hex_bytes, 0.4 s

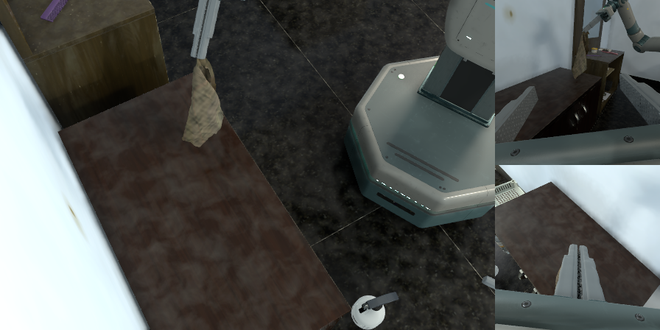R -88 800 681, -23 67 -71, -95 0 31, 2. L 472 857 291, -85 7 52, 50 -21 84, 128. Camera 1664, 1 88 47, 100 -1 0

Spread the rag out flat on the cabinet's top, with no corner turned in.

70C8E47387A77FF852F7C800800800800800800000
